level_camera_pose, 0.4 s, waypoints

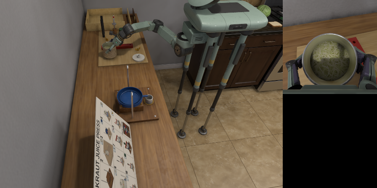R -261 825 1332, -70 71 7, 10 0 100, 109. Base. Camera 907, 1 71 70, 100 -1 0
R435706583430571507510500600109 B500500500

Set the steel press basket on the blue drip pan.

R459694554433574493489500599090
